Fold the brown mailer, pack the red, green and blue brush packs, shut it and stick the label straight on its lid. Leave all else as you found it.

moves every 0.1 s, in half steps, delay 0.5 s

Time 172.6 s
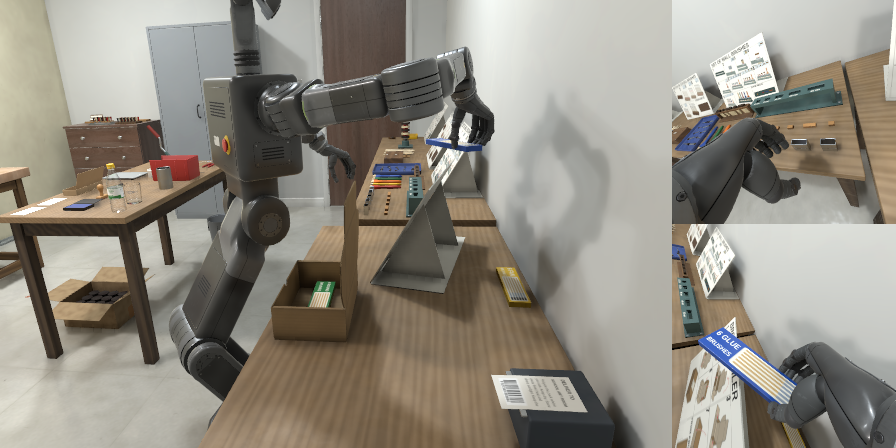C519 R579548548487597518585502552043t515516624i521576626m504573625r488570622l472570609e532510455 L501597682515598487408510462046t515484625i521423626m504423625r487422622l473420609e392551681

B448476453
B444474448
B441473445
B440473444
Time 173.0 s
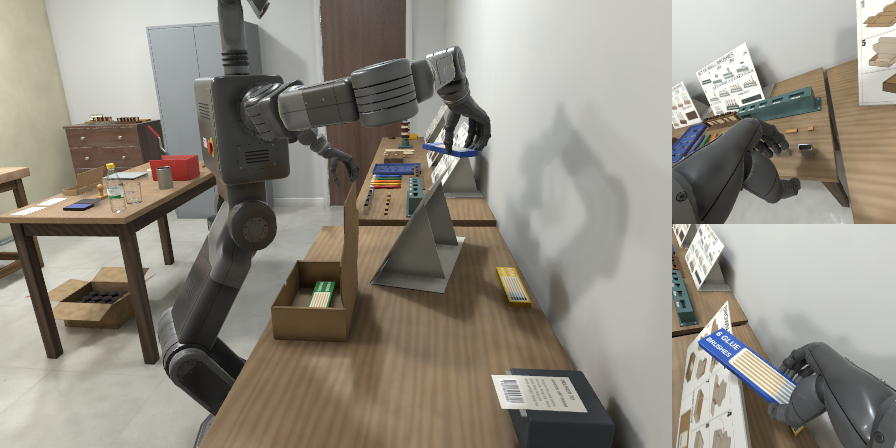C519 R570548527488597519589502545043t515516625i521576626m504573625r488570622l472570609e518510440 L503597666514598486405510470046t515484625i521423626m504423625r487422622l473420609e394551675

B438472442
B438472442
B440473445
B443474448
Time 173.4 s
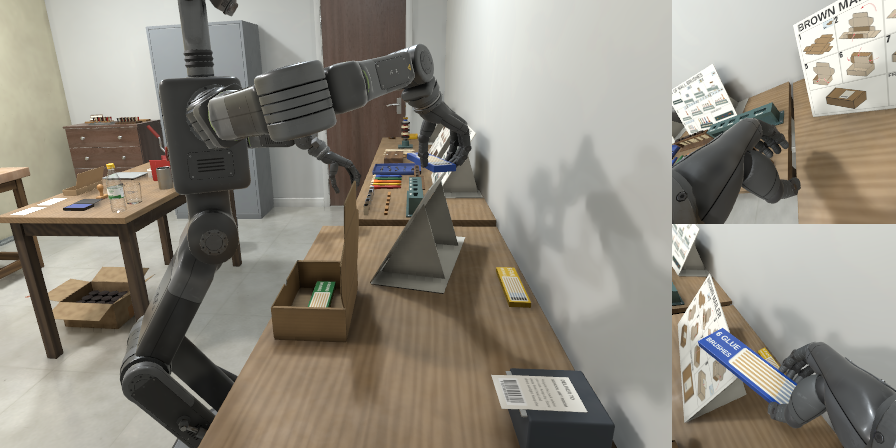C519 R548548487491597521595502532043t515516625i521576626m504573625r488570622l472570609e485510411 L502597635512598484402510484046t515484625i521423626m504423625r487422622l473420609e396551661

B447476451
B453478456
B460481462
B466484469
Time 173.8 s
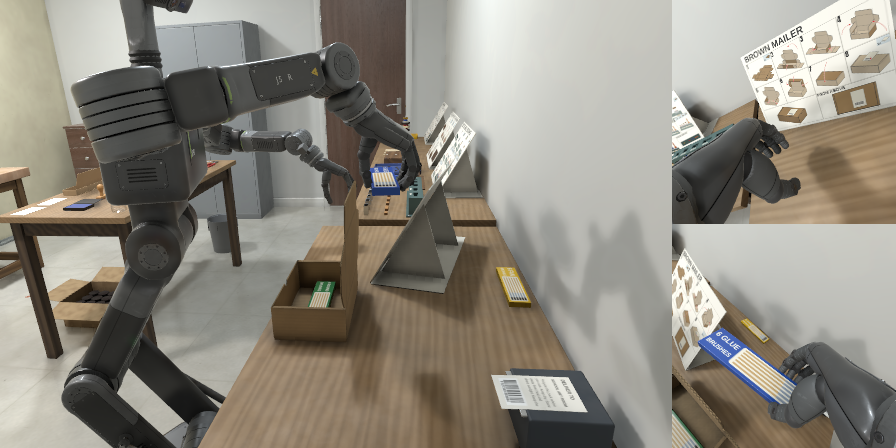C519 R515548447495597523599502514043t515516625i521576626m504573625r488570622l472570609e440510384 L496597600509598483400510502046t515484625i521423626m504423625r487422622l473420609e396551645

B473488475
B483492483
B491495491
hold
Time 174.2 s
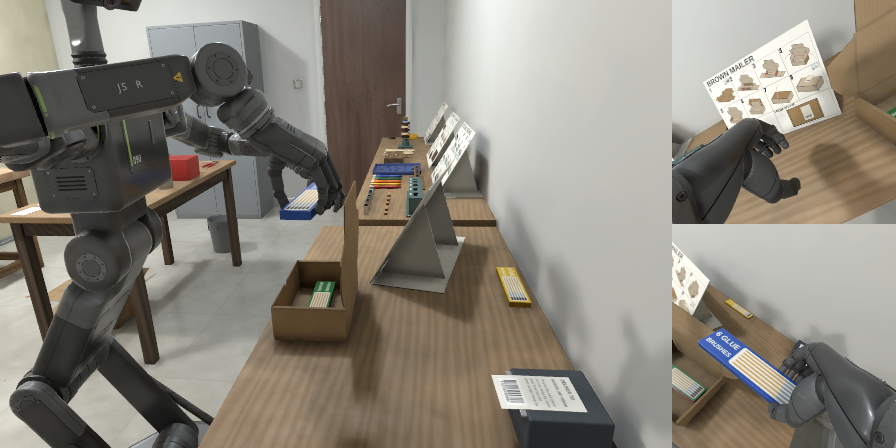C519 R482547418499597523600501500043t515516625i521576626m504573625r488570622l472570609e398510366 L485596573507598482402510516046t515484625i521423626m504423625r487422622l473420609e393551631

hold
hold
hold
hold
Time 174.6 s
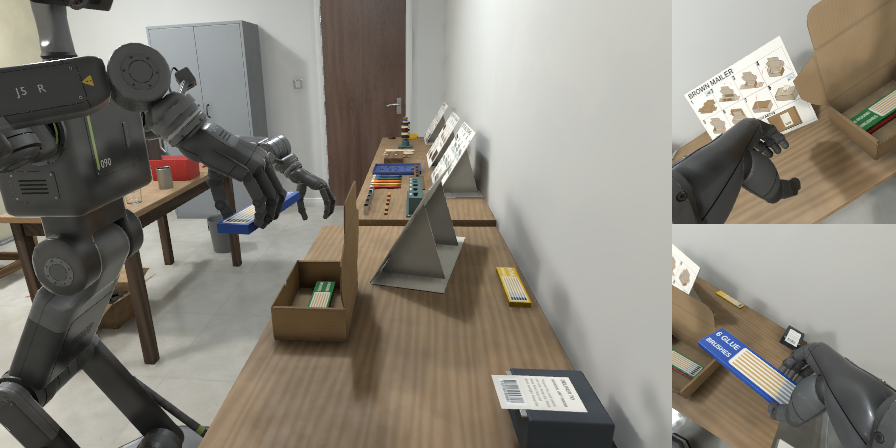C519 R466547407500597523600501493043t515516625i521575626m504573625r488570622l472570609e375510360 L480596561506598481403510523046t515484625i521423626m504423625r487422622l473420609e392551624

hold
hold
hold
hold
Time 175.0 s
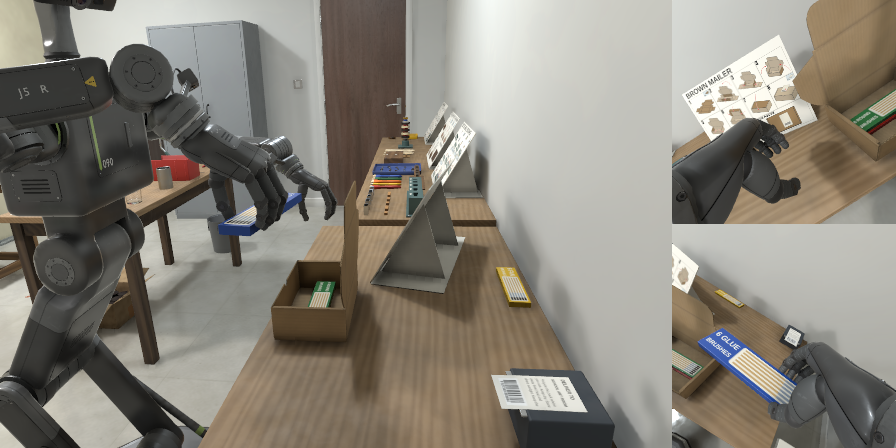C519 R467548407500597523600502493043t515516625i521576626m504573625r488570622l472570609e373510359 L481597561505598481403510523046t515484625i521423626m504423625r487422622l473420609e391551624

R505524550500498500500
R509550600500494500500
R514566623500492500500
R518572624500492500500e592488532
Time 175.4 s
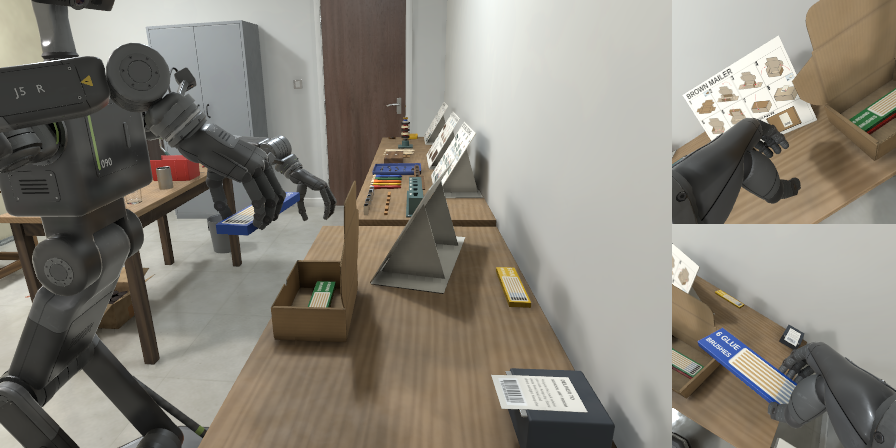C519 R466548407500597523600501493043t515516625i521575626m504573625r488570622l472570609e373510359 L480597561506598481403510523046t515484625i521423626m504423625r487422622l473420609e391551624

R517576621500492500500e598494541
R518580619500492500500e605506551
R518582613501494498500e606524562
R519584609501494498500e600534567
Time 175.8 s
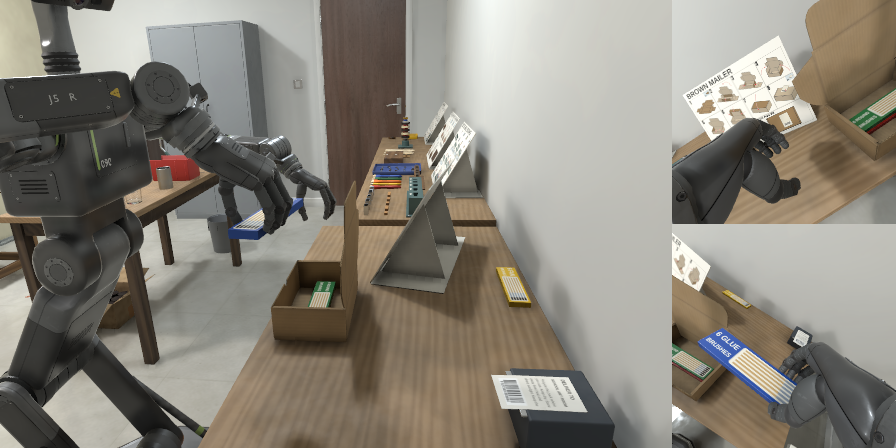C519 R468555420499597523600502496043t515516625i521575626m504573625r488570622l472570609e379509361 L480597561506598481403510523046t515484625i521423626m504423625r487422622l473420609e391551624

R521584604501494498500e591544570
R521584597500494500500e581552573 Le501502498
R522580587500494500500e567558572
R523578577501494498500e553556568
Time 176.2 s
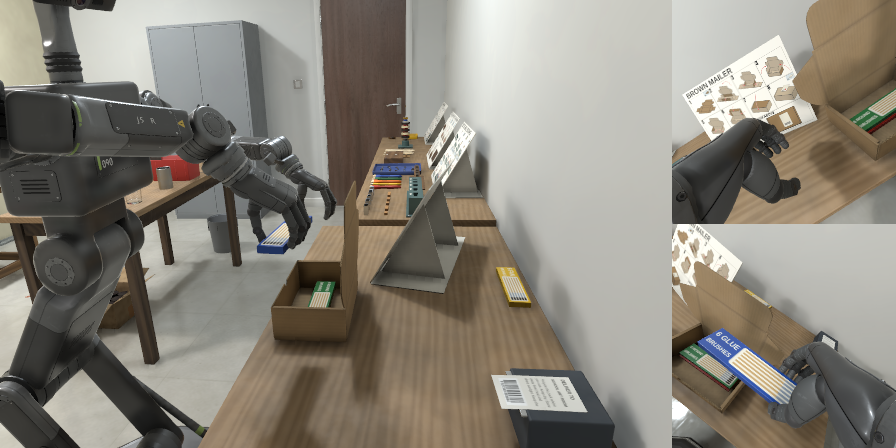C519 R472572446497598522600502502043t515516625i521575626m504573625r488570622l472570609e400508369 L480597561505598481403510523046t515484625i521423626m504423625r487422622l473420609e391551624

R522580560501494498500e541554562
R522572543501496498500e528550549
R515538520
R503512503
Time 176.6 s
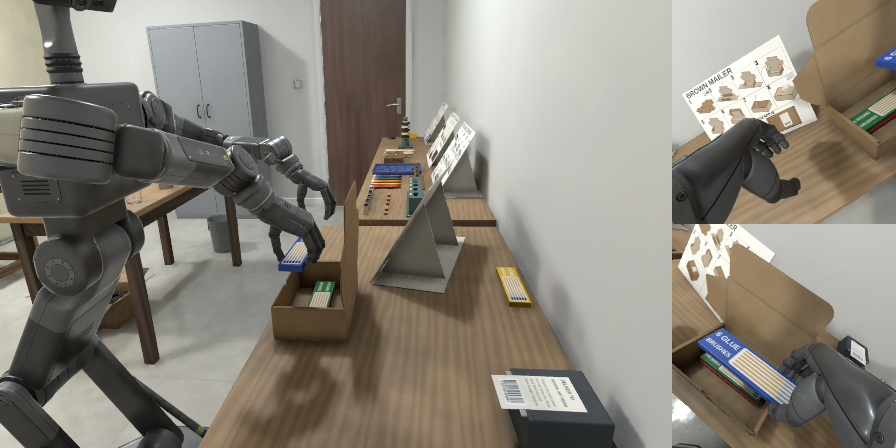C519 R476590468496598522600503507043t515516625i521575626m504573625r488570622l472570609e420517385 L480597562505598481403510523046t515484625i521423626m504423625r487422622l473420609e391551624

R499498496
hold
hold
hold
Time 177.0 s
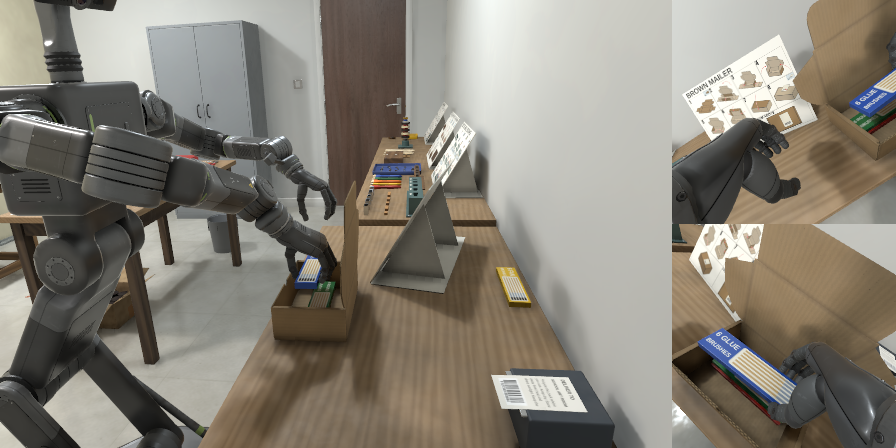C519 R481606481495597522599502511043t515516625i521575626m504573625r488570622l472570609e430528398 L481597562505598481403510523046t515484625i521423626m504423625r487422622l473420609e391551624

R501496498
hold
hold
hold
Rt503520497i499487497r499500500e496512494
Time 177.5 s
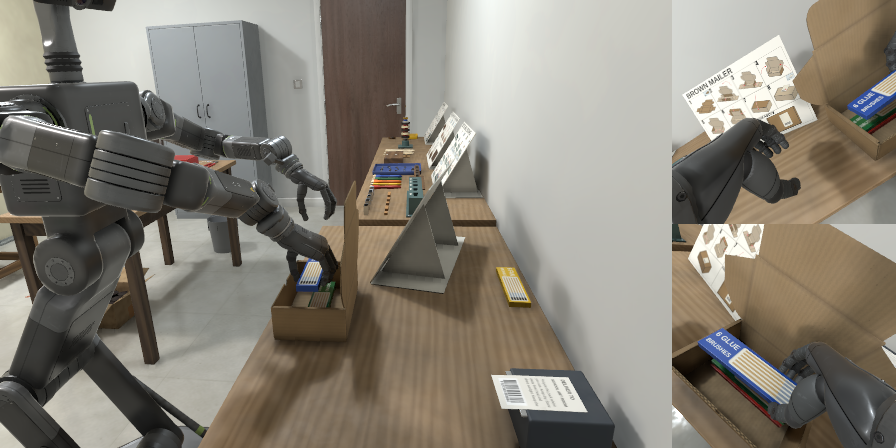C519 R481606481496597522599502510043t515516625i521575626m504573625r488570622l472570609e430530399 L480597562505598481403510523046t515484625i521423626m504423625r487422622l473420609e391551624

Re487542489
Re477566486
Ri500487497m500496499r501497499e473572487
Re473572493
Re471574499
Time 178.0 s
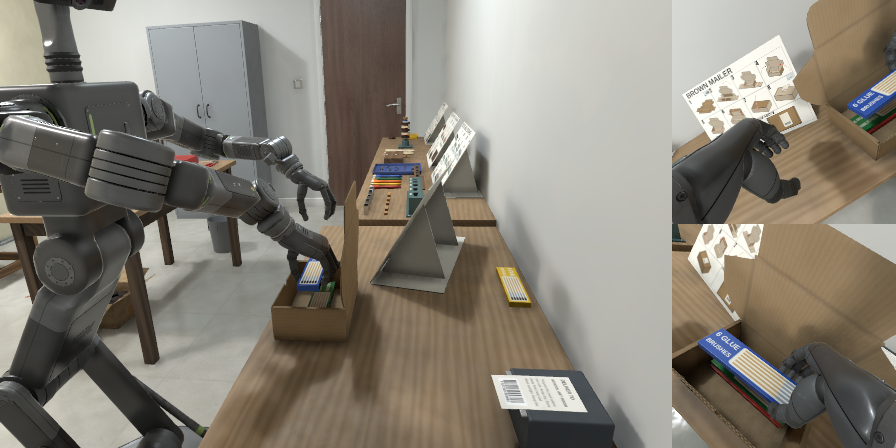C519 R481606481496598522599502510043t515516625i521575626m504573625r488570622l472570609e430529399 L480597562505598481403510523046t515484625i521423626m504423625r487422622l473420609e391551624

Re471572505
Re469570511
Re467570517
Rt501520496e468568521
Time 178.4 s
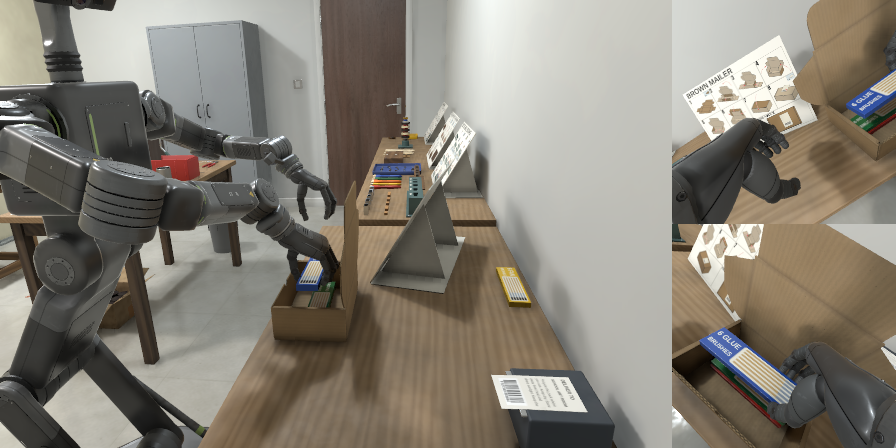C519 R481606481496597522599502510043t515516625i521576626m504572625r487570622l472570609e426541397 L480597562505598481403510523046t515484625i521423626m504423625r487422622l473420609e391551624

Re468568527
Re466568533
Re466564539
Re466560546
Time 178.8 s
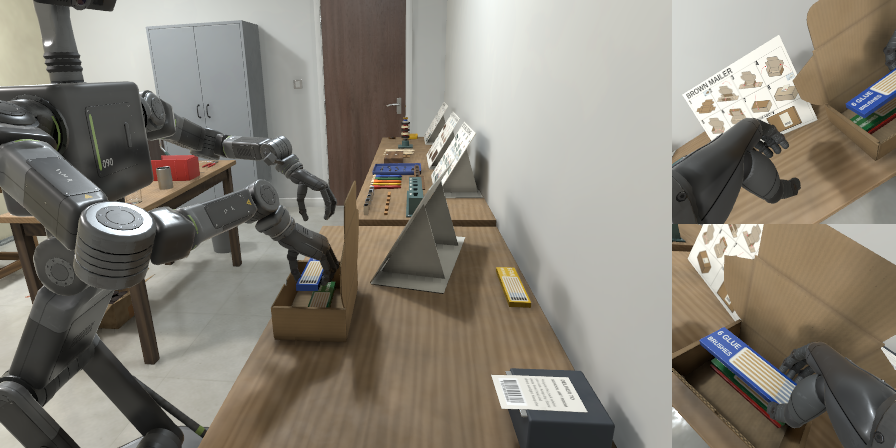C519 R481606481496598522599502510043t516516625i521575625m504572625r488569621l472570609e420556397 L480597562505598481403510523046t515484625i521423626m504423625r487422622l473420609e391551624

Re464558553
Re469548549
hold
R499498497
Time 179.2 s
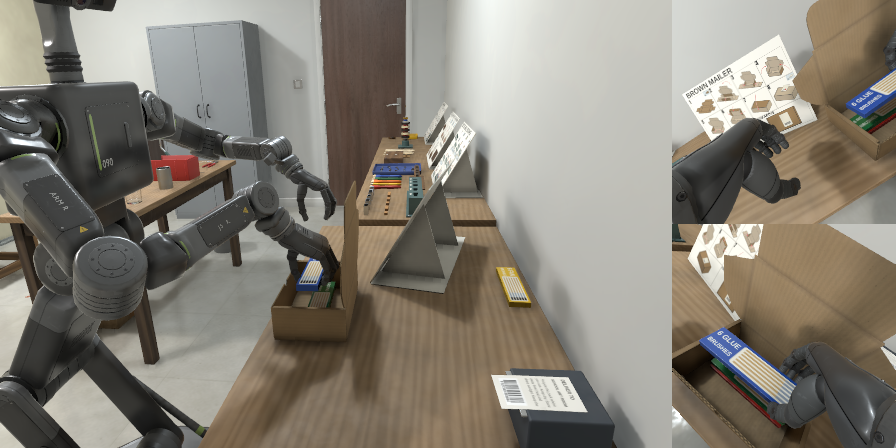C519 R481606481496597522599502510043t516516625i521575625m504572625r488569621l472570609e413571403 L480597562505598481403510523046t515484625i521423626m504423625r487422622l473420609e391551624

hold
hold
hold
R501512492500502500500t501530493i500482496m501493498r500497499 L529502482490504505500
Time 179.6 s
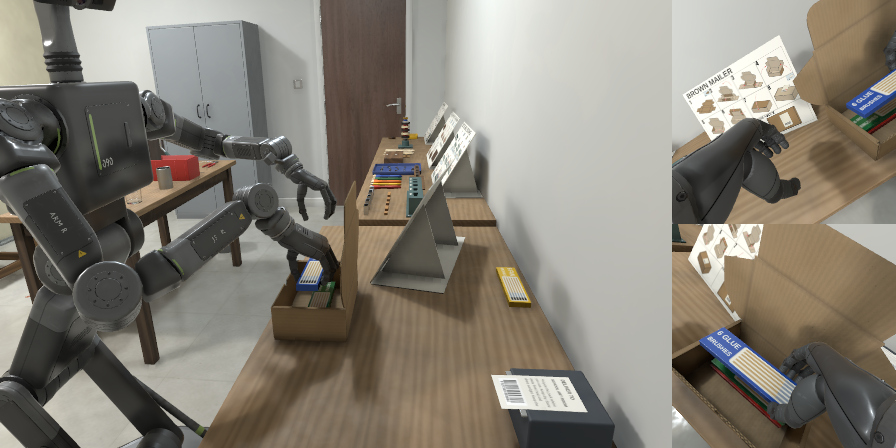C519 R481606481496597522599502510043t516516625i521575625m504572625r488569621l472570609e406582413 L480597562505598481403510523046t515484625i521423626m504423625r487422622l473420609e391551624

R501530485500504500500t502539488i499477494m501490497r500496499 L557504466480510508500
R500550487i499477494 L573506457475514511500
R500564494t503539488i499476494m500489497l500498500 L576506455473512510500
R499562497t503537489i499477494 L571506456473512510500
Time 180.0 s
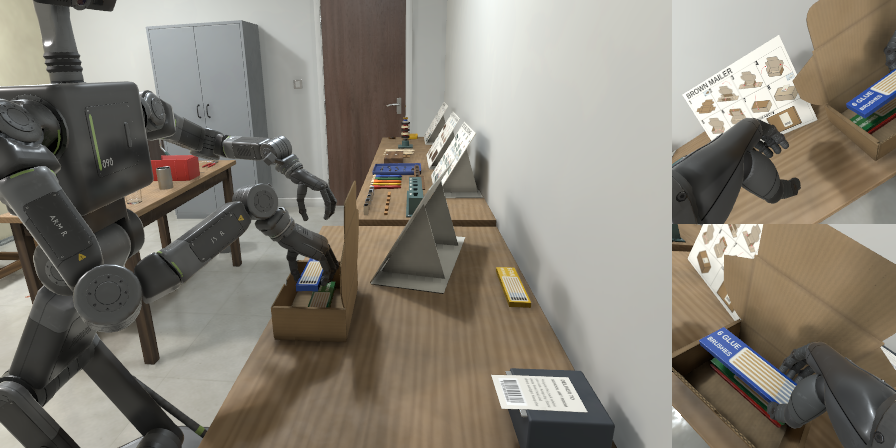C519 R481606480496597522599502510043t516516625i521575625m504572625r488569621l472570609e405583414 L480597562505598481403510523046t515484625i521423626m504423625r487422622l473420609e391551624

R496554499t503534490i499478494m500490497 L568506459476512509500
R498538499t502530493i499481496m500491498r500497499 L563504462479510508500
R498524499t502526494i500483496m500492498 L552502464481508506500
R496516499t501524495i500484497m500493499r500498500 L530500478488506504500
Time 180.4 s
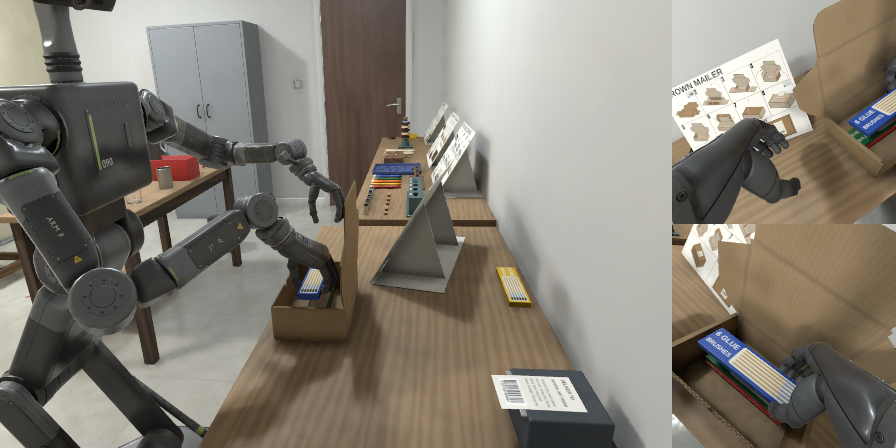C519 R481612479496598522600502509042t515517624i521575625m505572625r487569621l472570609e403585413 L490598556498595469404507528046t515484625i521423626m504423625r487422622l473420609e400559617

Rt501523495i500485497m500494499r500499500 L511500493
R495516496
Rt501528494i499484497r500499500
Rt502533492i499481496m500493498r500498500
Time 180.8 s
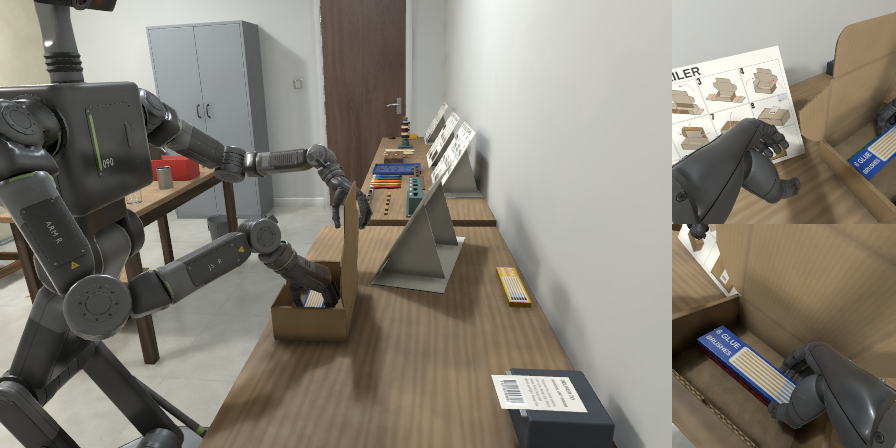C519 R482623479497597522600501509042t515516625i521575625m504572625r487569621l472569609e399587414 L505600546488587453406506535046t515484625i521423626m504423625r487422622l473420609e415566603

Rt502536490i499479495m500492498
L501498496
Rt502535491 L503498497
Rt502534491i500480495
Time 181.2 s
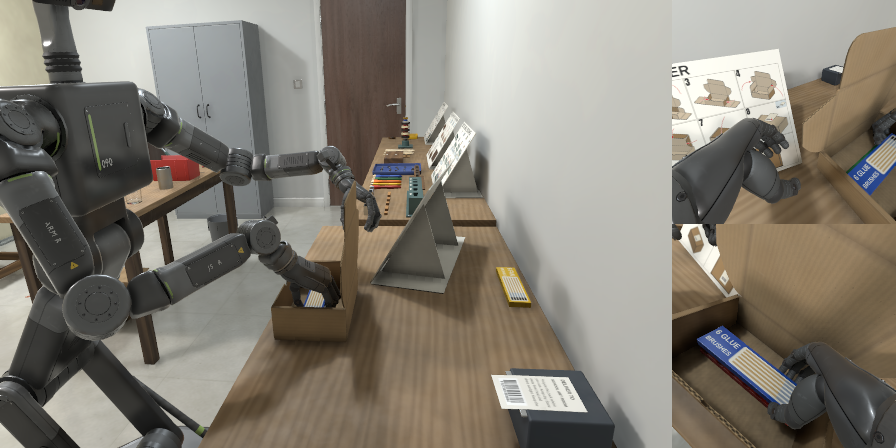C519 R482623479498597522600501509042t515516624i522575625m504571625r487568621l472569609e399587414 L509600544485584449407506537046t515484625i521423626m504423625r487422622l473420609e420567598

L501500498
Rt502531492i499481495
Rt502530493i499482496m500493498
Rt501529493i499483496 L496500480
Rr500499500 L489504450
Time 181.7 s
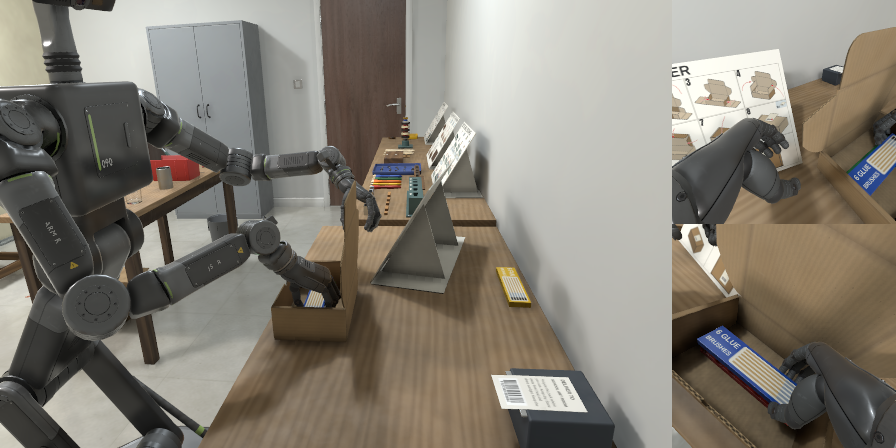C519 R482623479498597522600500509042t515516624i521574625m504572625r487568621l472569609e399587414 L509600544485585449407506537046t515484625i521423626m504423625r487422622l473420609e420567598

Rt501528494 L469504446503500499500
L445502474505500497500
R494516498 L430504494505496491500
L427508491504490482500
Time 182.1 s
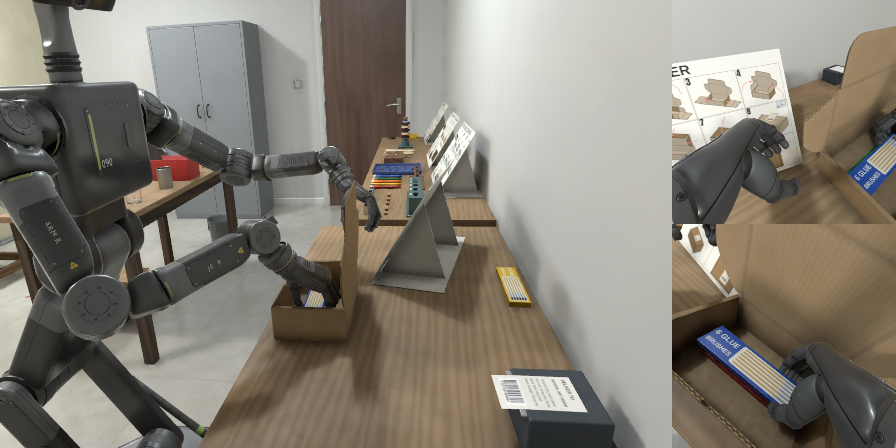C519 R482623479498597522600500509042t515516624i521574625m504571625r487568621l472569609e399587414 L509600544485585449407506537046t515484625i521423626m504423625r487422622l473420609e420567598

Rt502530493 L434508476499484470500t500498499r500505500l500505500
Rt502531492i500482496 L445504455493478458500t500488498i500508499m500502500l500506500e406550503
Rt502533492 L457498439492476447500t501479496i500513498m500505499e388600442
L473492434498474436500t502470491i500519496m500508498e381624389
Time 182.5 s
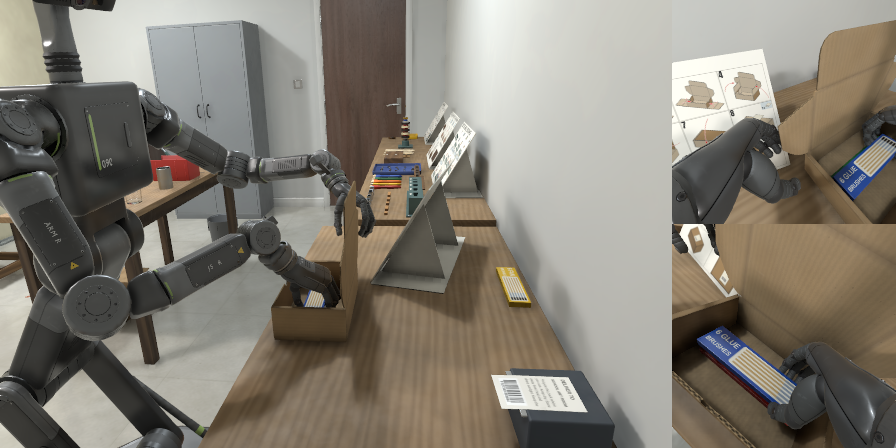C519 R482623479498597522600501509042t515516624i521574625m504571625r487568621l472569609e399587414 L503601536486586450407506537046t515484625i521422626m504423625r487422622l473420609e416569600

L489492437506474430500t503472490i500518496m500510498r500504500l499504500e391612359
L506492437518482432500t502480492i500514496m500510498e425582357
L523494436530486440500t501493499i500508499r500505500l500505500
L537496438539486452500t500501502i500504500m500505500
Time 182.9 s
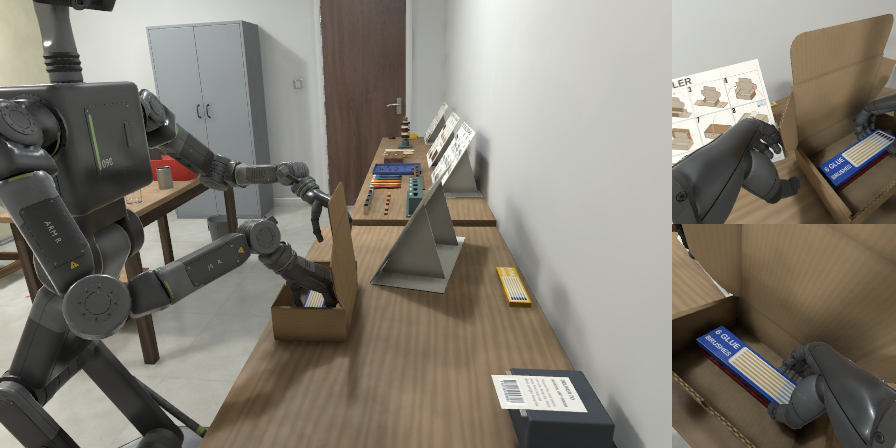C519 R482623479498598522600501509042t515516624i522574625m504571625r487568621l472569609e399587414 L490603532510586450407526526043t515480624i521421626m504423625r487426622l473424609e399574606

Rt502531492 L546496443542484463500t498524509i501493503m500497503
L551498454537484478500
L550500464531486489500i501492502
L537502478520490496500i500493502
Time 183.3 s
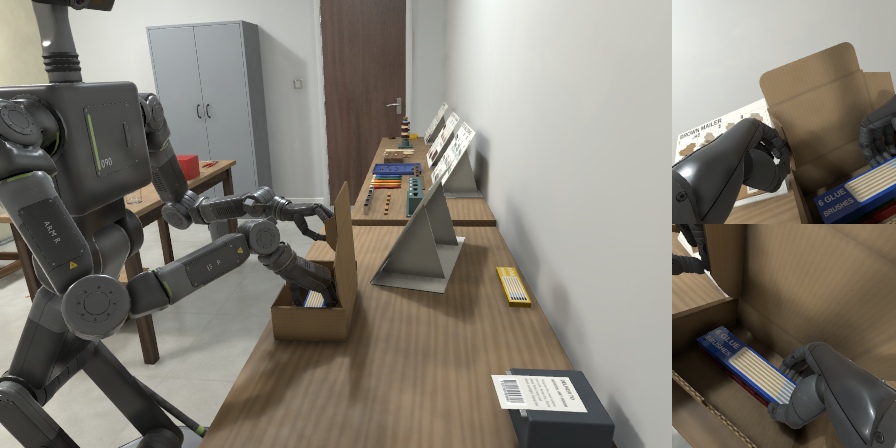C519 R482623479498597522600500509042t515516624i522575625m504572625r487569621l472569609e399587414 L488600519556571458426566514000t518450615i520441622m504434623r487430622l472428609e377596580

L513502498504496499500i500494501e509498486
L468498527478506510500i500495501e480500561
L428492552455514523500i500496501e459494625
L410484563450520545500e472476670
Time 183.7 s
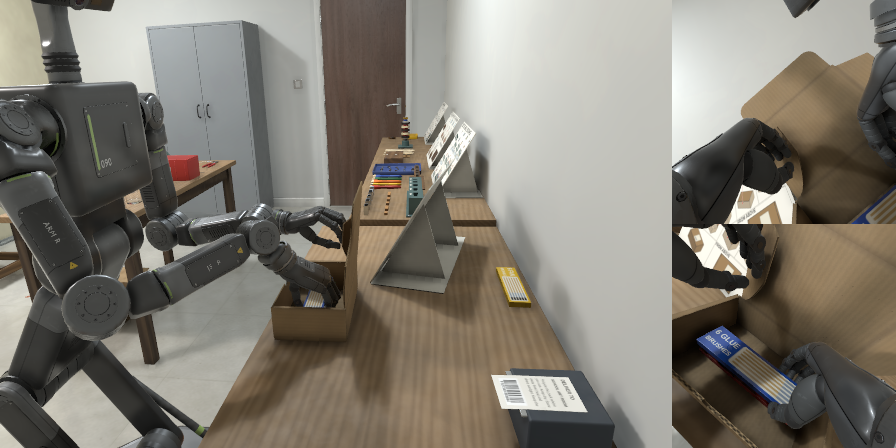C519 R482623479498597522600500509042t515516624i522575625m504572625r488569621l472569609e399587415 L498599509578561484444578528014t516466623i521439624m504435625r487433622l473431609e377602554

L414480556456522557500e495456675
L444486530474516542500i500501500e505464613
Li500503500e504484539
Li500503499
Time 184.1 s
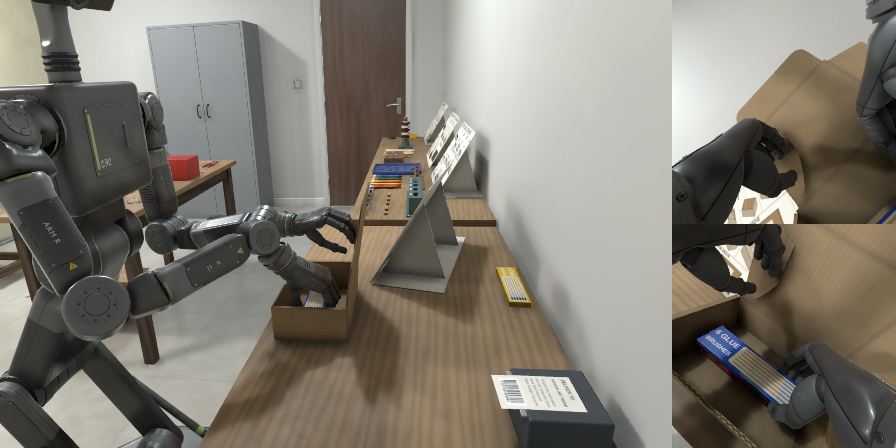C519 R482623479498597522600500509042t515516624i522575625m504572625r488569621l472569609e399587415 L499599509578562488443577528025t515473625i521432625m504434625r487433622l473431609e378602552

hold
hold
hold
L502500501
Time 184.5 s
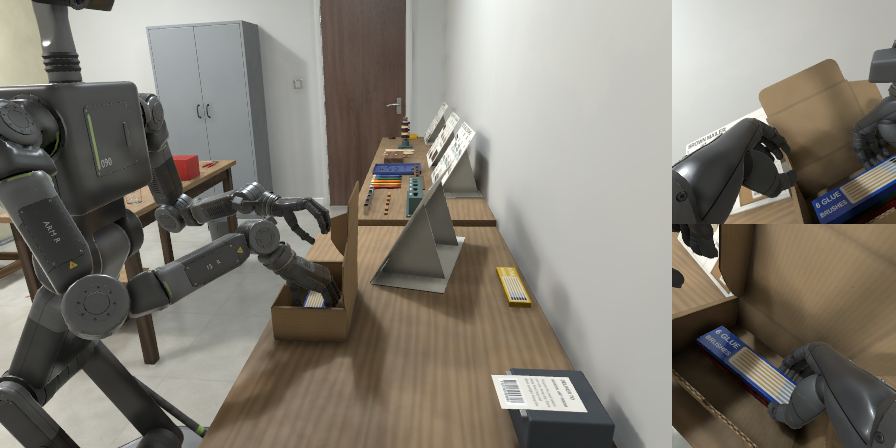C519 R482623479498598522600500509042t515516624i522575625m504572625r487569621l472569609e399587414 L482596519553574459424563515026t515473625i521431626m504434625r487433622l473431609e374596582

L502500501
hold
hold
R497510497t501521496i499487497m501495499 L500502506510516501500t500496500i500502500m500503500r500504500l500503500
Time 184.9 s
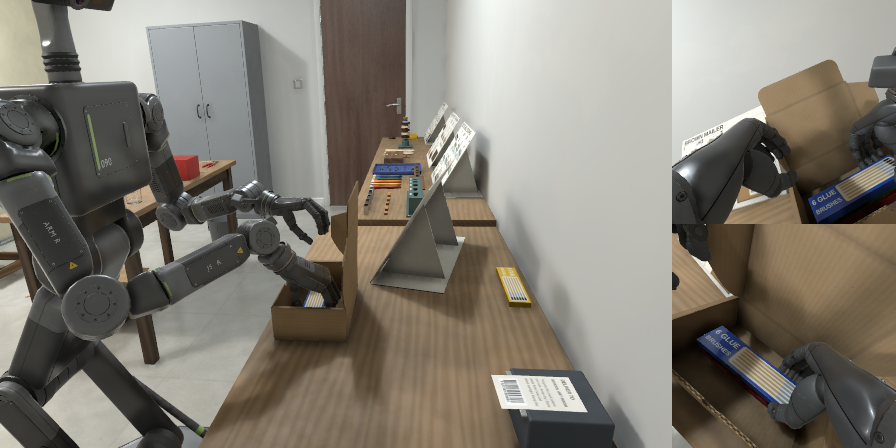C519 R482623479498597522600500509042t515516624i522575625m504572625r488569621l472569609e399587415 L482596518552575458423562515024t515473625i521434625m504434625r487433622l473431609e374595583

R497504497t500506500i500496500m500498500r500499500 L498504512522530503500t500494500i500504500m500505500r500506500l500505500
R498500499t500499500i500501500m500501500r500501500l500501500 L499504516527536502500r500506500
R498496499t500499500i500501500l500502500 L495504515527536502500t500495500i500504500m500505500r500504500l500505500
R497490497t500499500i500502500m500502500r500502500l500503500 L493504515527536502500i500504500
R497478495t500499500i500502500m500502500r500503500l500503500 L491502514527538502500t500495499i500502500m500501500
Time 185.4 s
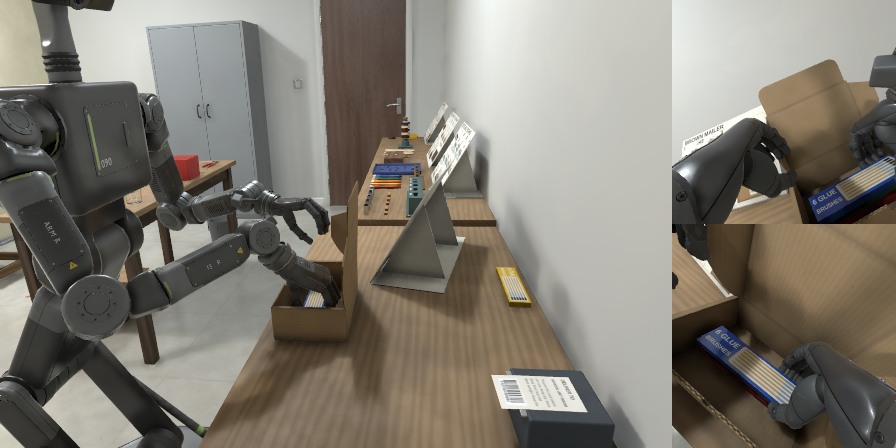C519 R482623479498597522600500509042t515516624i522575625m504572625r488569621l472569609e399587415 L482596518552575458423562515024t515473625i521434625m504434625r487433622l473431609e374595583

R499448491t500496500i500506500m500507500r500509500l500508500 L493502515526536504500t501486495i500506498m500503498e562402554
R495418484502500501500t500501500i500501500m500502500r500506500l500506500 L492502516526536504500t500501500i500501500m500501500
R477410461509498499500t500503500i499498500m500501500l500507500 L493502515525536502500m500500501
R459422434515498499500 L492504506523534499500m500499501
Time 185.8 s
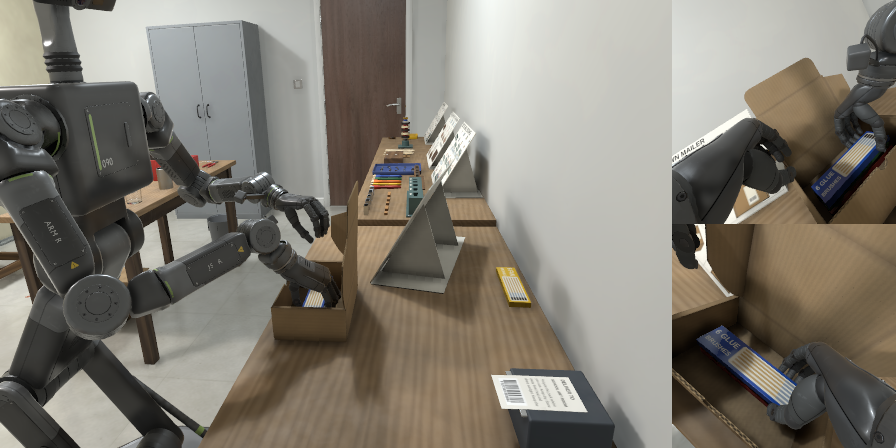C519 R482623479497598522600502509047t515513625i522577626m504573625r487570621l472569609e399587414 L481598521541582461429556543013t515467625i521438625m504439625r487439622l473436609e387580604

R458442404519498500500t499503500 L486510460518534485500
R472458386521498499500 L483520410507536471500
R495476374521498499500 L497538394502536463500
R518488380520498498500t500501500r500501500 L515552404500534462500
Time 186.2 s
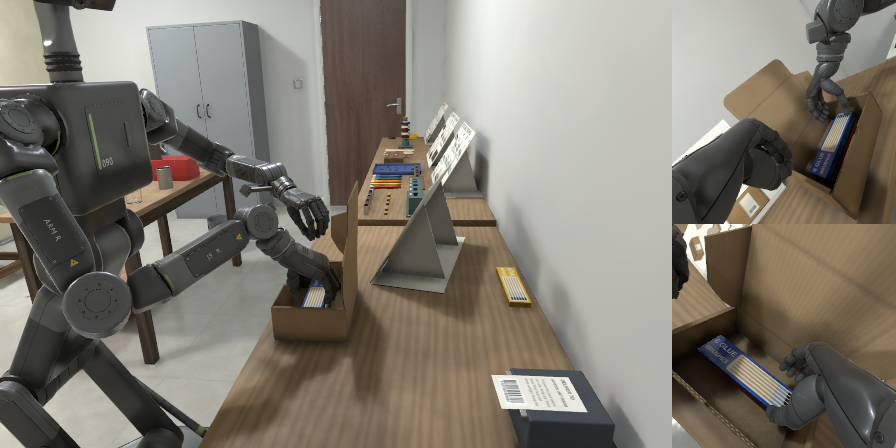C519 R481613477497597522600502509053t515511625i522581626m504579625r487577621l472577610e401585412 L479599525530590469443543570000t516458622i521443624m504442624r487440622l473439609e401560616

R540496404518498497500 L527556429500530466500e552518450
R554500431515498499500 L534550454501524471500e536522453
R564504454513500500500 L532544473501518477500e503548453
R574506472513500498500 L516542484e482558458
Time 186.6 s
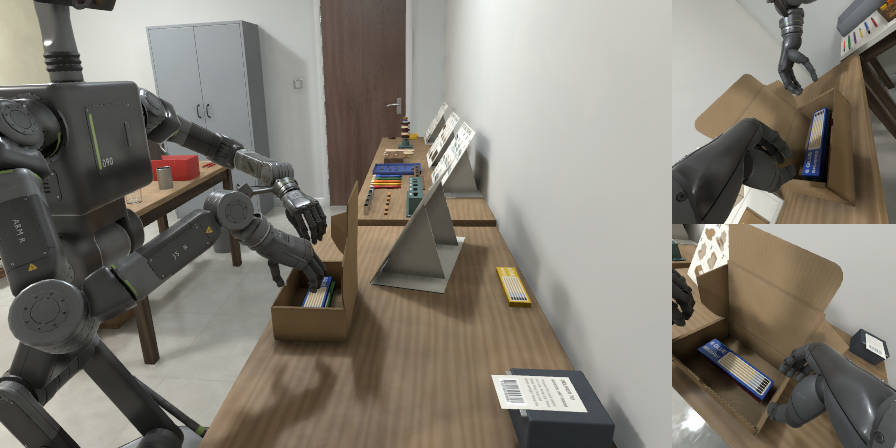C519 R474600460498594534600499510047t515515625i521578626m504577625r487577621l472580610e391581395 L477602518532591472468538587009t515465624i521441625m504441625r487440622l473439609e408558613

R571506488511500497500 L502538494e482542473
R543502497 L498532499e487526483
R513500500501500498500 L496526499e491518489
L496522499e494512492
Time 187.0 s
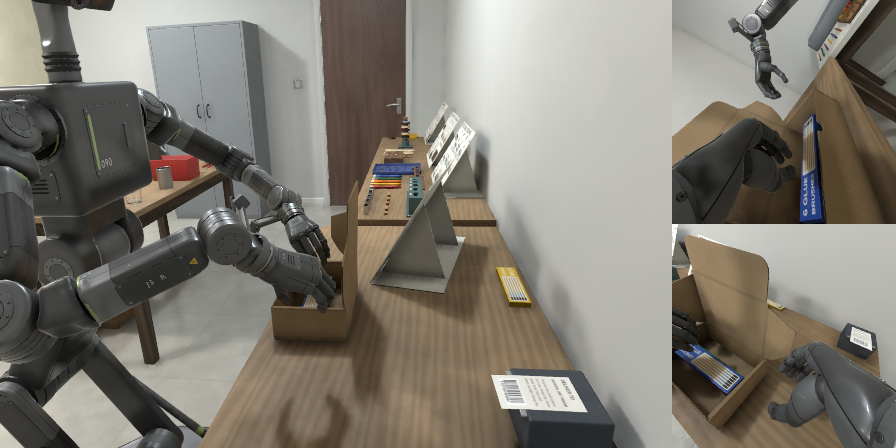C519 R481598439498589546599496511046t515516625i521578626m504577625r487578621l472580610e387576386 L482613501546581464497542591009t515466624i521441625m504441625r487440622l473439609e417565602

Lt505508503e496508494
Lt507510503
Lt508511504
Lt509513504
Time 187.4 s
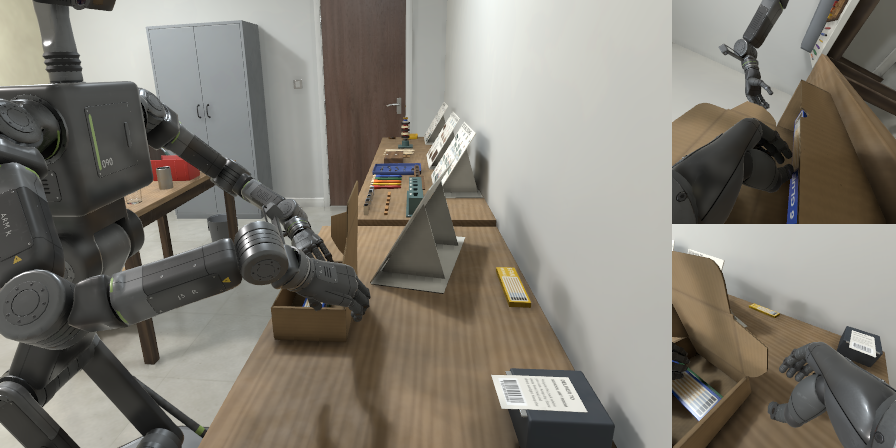C519 R495600435498585553599495511046t515516625i521578626m504577625r487578621l472580610e396575391 L485620499549579462503542591005t513461623i521441625m504441625r487440622l473439609e414574595

Lt510514505
R502500501 Lt511515505
R502502501 Lt512516505
Lt513517504
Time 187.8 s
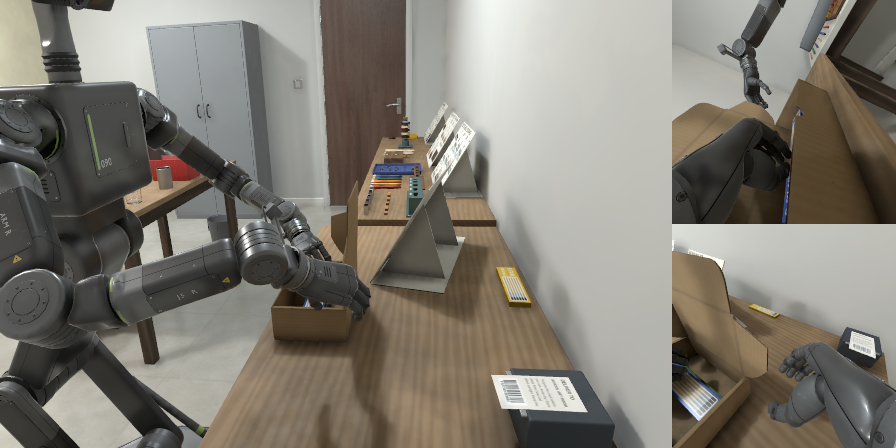C519 R495600435499585553599494511046t515516625i521578626m504577625r487578621l472580610e396575391 L485621499549578462503542591002t510458622i521441625m504441625r487440622l473439609e414575595

Lt513518504
Lt514518504
Lt514519504
R503502524 L496518501t515520503
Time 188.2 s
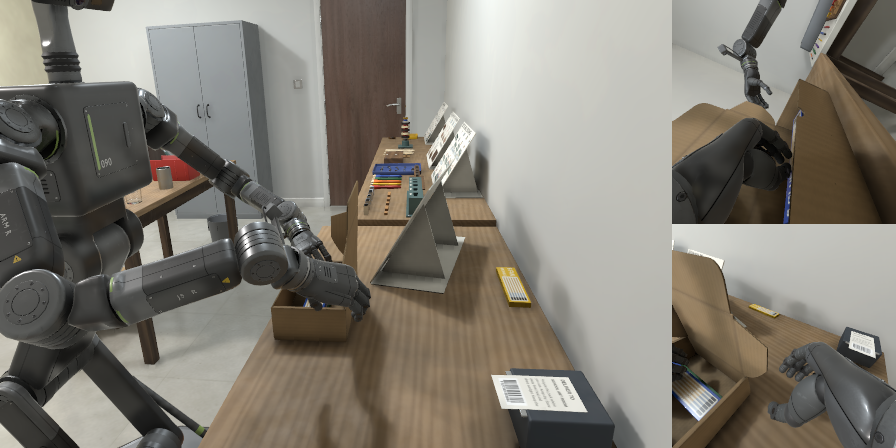C519 R495600435499585553599494511046t515516625i521578626m504577625r487578621l472580610e396575391 L485621499550578462503542591003t511460623i521441625m504441625r487440622l473439609e414575595

R503506556 L496516501t515520503
R479504558498502499500 Lt515521503
R446502535494502500500
R429504523492504491500 L492518504t514521503
R431508530494508481500t500501500m500499500r500499500
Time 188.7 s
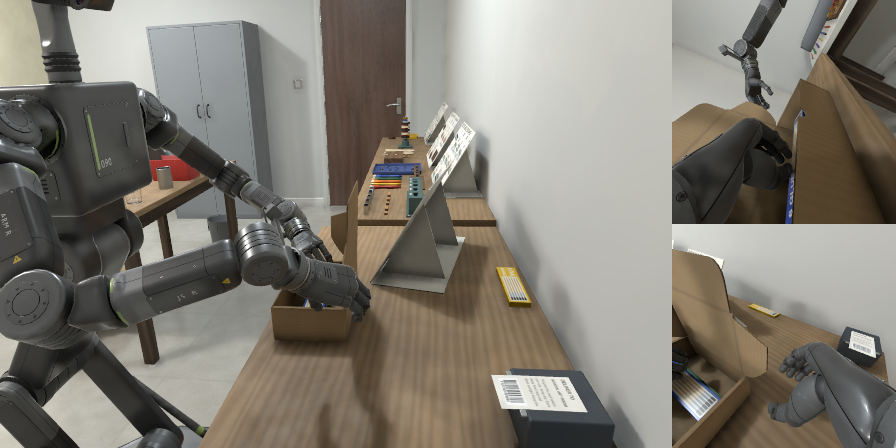C519 R495600436499585553599494511046t515516625i521578626m504577625r487578621l472580610e396575391 L485620499550578462503542591005t513461623i521441625m504441625r487440622l473439609e414575595

R445508547494518467500t500503499i500497499r500494500l501495500 Lt514521503
R460502565495526452500t501513498i500491499m500497500l501494500e400580574 Lt514521503
R478496573492530441500t502523495i500486498m500495499e397594628
R496492570490532436500t503533490i500480496m500491498
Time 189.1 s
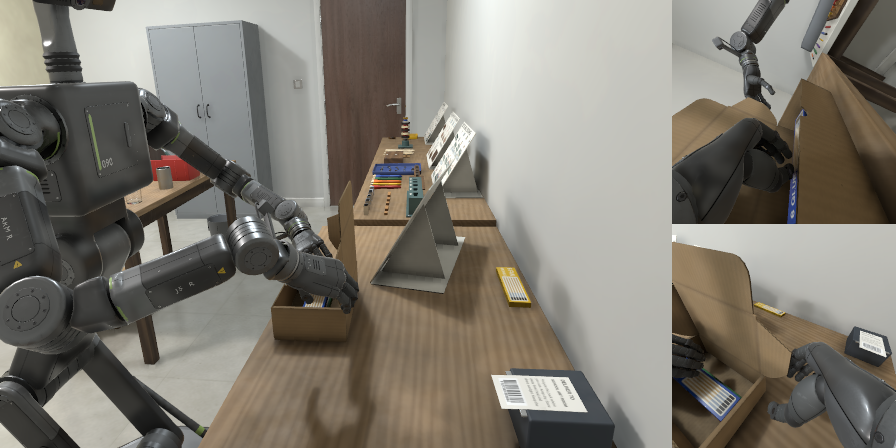C519 R488601445501586550599493510047t515516625i521579626m504577625r487578621l472580610e394578392 L485620499550578462503542591006t515463623i521441625m504441625r487440622l473439609e414575595

R512492567485530436500t502523492m500491498r500497500l500497500 Lt514521503
R531494561478526444500t502519492i500486496m500490498
R532498550481518460500t497477508i501509504m500501502e481512641
R518502529489508482500e501502549 L494520504
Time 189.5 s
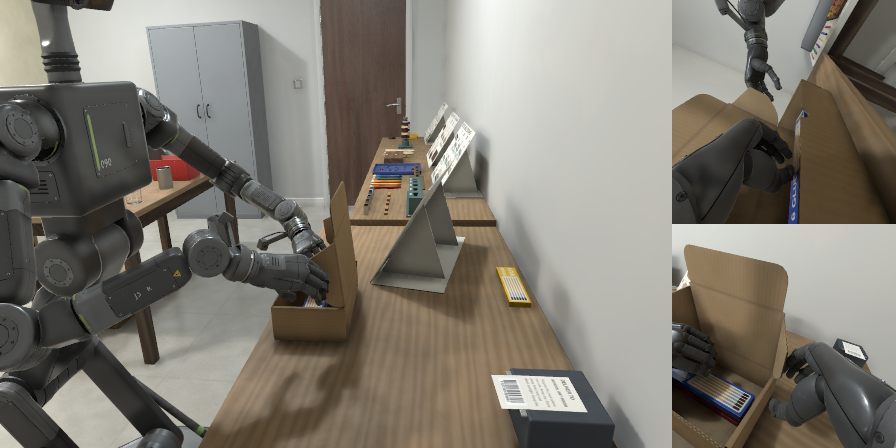C519 R479602455532584544594466496036t515524623i520576625m504575625r487573621l473575610e375589397 L485620498550578462503542591008t515464623i521441625m504441625r487440622l473439609e414574595

Rt498477507i501510503e509500480
R504500499i501506501e516498452 Lt513522504
Ri501505500e521496444
Ri501504501e525494437 Lt512521503
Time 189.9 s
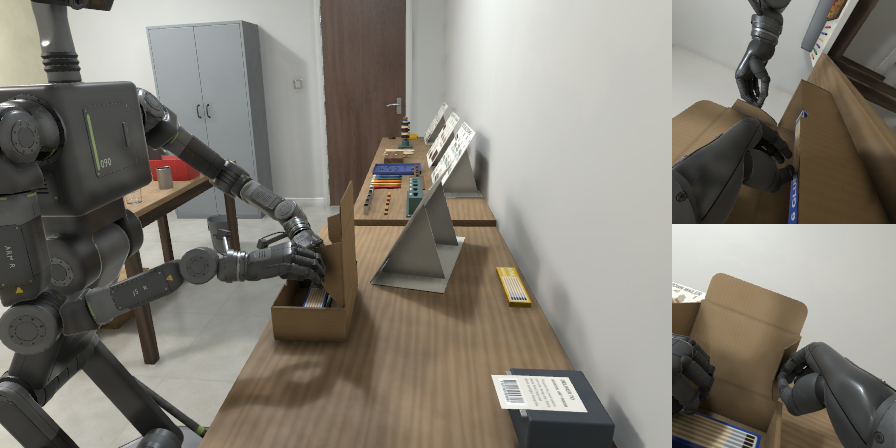C519 R484600466572565524569429486000t517550616i520559622m504564623r487570621l473572610e359602434 L485620498550578462504542591008t515464623i521441625m504441625r487440622l473439609e414575595

Re528490433
Re533486431
R508500502499502497500t500502500i500498500m500497500r500497500l500497500e536486447 Lt511521503
R529500516488512492500t501508499i499495499m500498500e542496499
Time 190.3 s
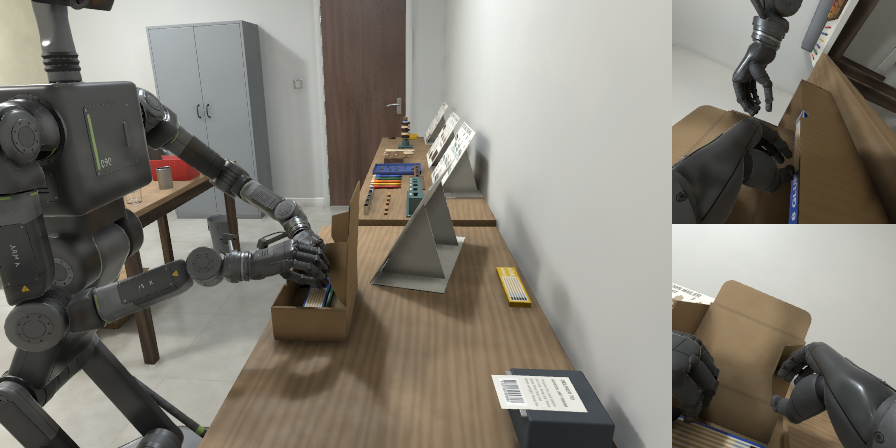C519 R485600468575563521566426486028t515525624i521568625m504569625r487570621l473572610e360602436 L485619498550578462503542591008t515465624i521441625m504441625r487440622l473439609e414575595

R550498527479522487500t502518495i499489497m500495498e556500541
R560498528476522490500t502525492i499487496m500493498e566496549 Lt510520503
R557500519480518498500t499494501i500504501m500500501e558494540
R539504509487512502500i501510503e539494530
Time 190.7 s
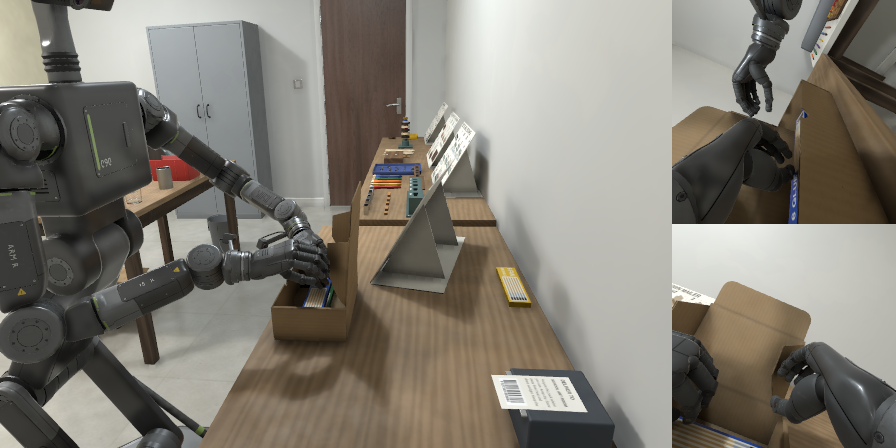C519 R485600469575562521565426486029t515525624i522570626m504569625r487570621l473572610e366600422 L485619498550578462503542591008t515464624i521441625m504441625r487440622l473439609e414574595

R513502500497504503500m500506502e515496505 Lt509521503
R463496486513490504500i501506502e473500453
R421490472526478511500i500505502m500501500e438498412
R409484468529472522500i500504501e444482389 Lt509521503
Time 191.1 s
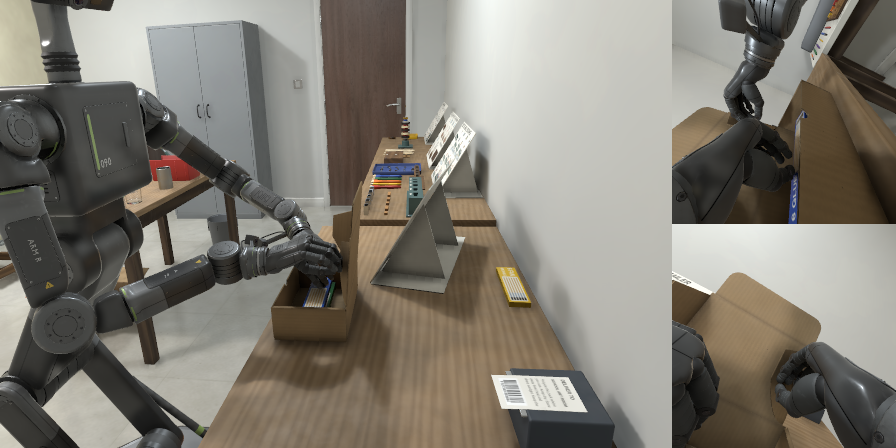C519 R495599472581558501558419489000t517545619i520557622m504562623r487567621l473569610e377599426 L485619498550578462503542591008t515464624i521441625m504441625r487440622l473439609e414574595

R418480473527470534500i500502500m500499500e472462379 Lt508521503
R430468483522474537500t500499500i500502499m500500499r500501500l500501500e496452389
R448438498510490527500i500499499e523464436
R473410512499502516500i500498500m500501500
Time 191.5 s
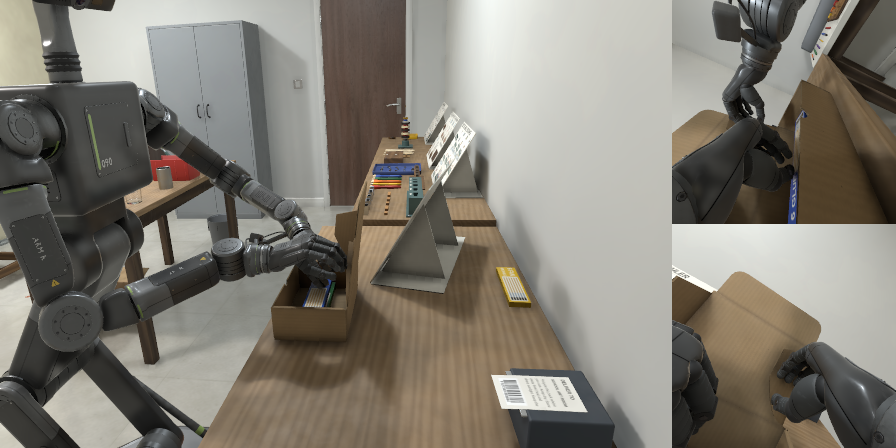C519 R492599471580561504561421488025t515527624i521567626m504567626r487567621l473569610e380598426 L485620499550578462503543590007t514464624i521441625m504441625r487440622l473439609e414574595

R494398523493506515500i500498500
R513396532491508514500
R532400538492508512500e620480569 Lt509520503
R548408539494508513500e624466577 Lt509519503
